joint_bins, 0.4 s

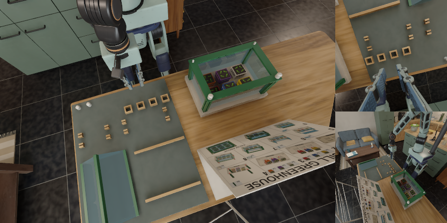R joints -27 20 -42 125 21 41 -28, 405 -61 180, 1 1 -100, 0 -100 -1, 30. Torso joints 415. Base. Camera 749 -22 673, -37 7 -93, 30 95 -4

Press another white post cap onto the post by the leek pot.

176 133 126 132 137 123 70 56 128 128 128 128
